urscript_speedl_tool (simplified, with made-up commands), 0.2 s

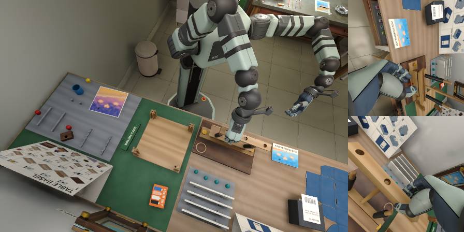R 266 647 216, 15 96 22, -30 25 -92, 22, tips 13 20 104, 18 55 105, 4 55 105, -10 55 102. L 606 719 361, -88 4 -47, -20 -93 30, 20, tips 12 -23 105, 18 -55 105, 3 -55 105, -10 -56 102. Base. Camera 962, 3 91 42, 100 -3 0

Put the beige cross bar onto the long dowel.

right: speedl(in_tool([-0.003, -0.001, 0.059, 0.00, 0.00, 0.00]), a=5)
right: rq_move(232)
right: set_thumb([-0.003, -0.004, 0.005])
right: set_index([-0.002, -0.006, -0.003])
right: set_middle([0.000, 0.000, 0.000])
right: set_ring([0.000, 0.000, 0.000])
left: speedl(in_tool([0.000, 0.000, 0.000, 0.00, 0.00, 0.00]), a=5)
left: rq_move(194)
left: set_thumb([0.000, 0.000, 0.000])
left: set_index([0.000, 0.000, 0.000])
left: set_middle([0.000, 0.000, 0.000])
left: set_ring([0.000, 0.000, 0.000])
set_base([0.000, 0.000, 0.00])
